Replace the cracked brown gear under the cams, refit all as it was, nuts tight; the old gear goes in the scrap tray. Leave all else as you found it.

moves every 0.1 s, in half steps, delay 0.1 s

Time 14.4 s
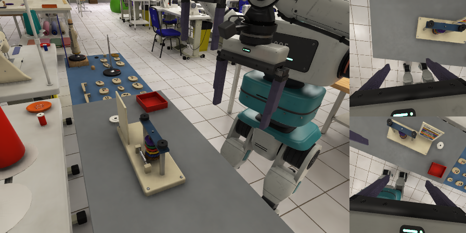C532 R519546437499600500435499576128e507495509 L540570366500600500435499576128e604521332

L496502500 B529499453
B535498443
R499500502 L497500501 B536498442
B532499449
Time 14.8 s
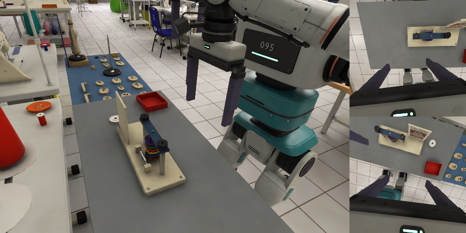C532 R506546443500600501448499586128e506496516 L516570370500600501448499585128e574521327

B523500463
B511500481
R503498499
L505498498
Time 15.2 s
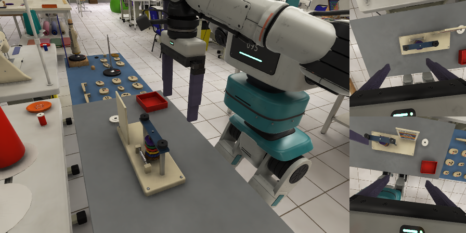C532 R501546447500600501455500589128e506496520 L505570374500600501454500589128e560521326

hold
hold
hold
hold
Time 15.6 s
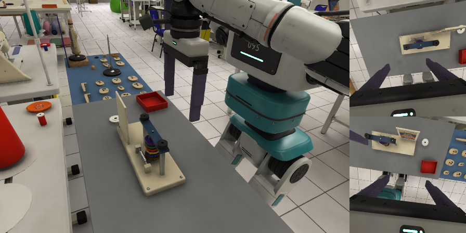C532 R501546447500600501454499589128e507496519 L506570373500600501454499589128e561521325

R496506494500512500460 L504508484500494500460
R492512485498528499460 L508518462498486499460
R488520474498548499460 L514532436500476500460
R483526467500564500460e504482475 L519542418500468500500
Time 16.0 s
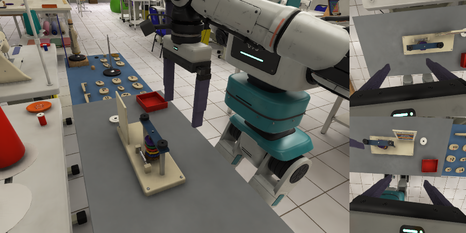C532 R500549444500600500473500596094e506495518 L508574365500600500445500584128e565524320

R481530462500572500460e501482467 L519546407500464500500
R479530461500576500460e488494465 L518544411500464500460
R479532461498578499460e488494465 L514536431498472499460
R479532461498578499460e494490463 L510524453498482499471
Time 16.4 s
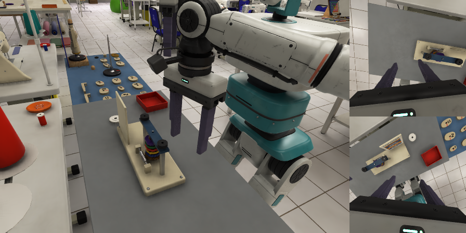C532 R495556435500600500529500596064e505492510 L511583347500600500426500567052e576529312

R478532462500576500480e487498462 L506510479500490500500
R479532461500576500500
R479532461499578502500 L498500499
R481532462499578502500
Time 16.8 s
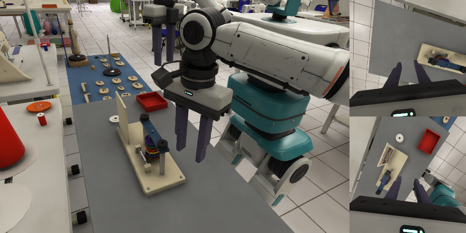C532 R491563427500600501577500564044e503490500 L512585344500600500423500564044e578530311

R479532461498578499500e488502461
R479532461498578499500e489504459
R478532462500578500500e497500456
R479530461499576502500e490508457
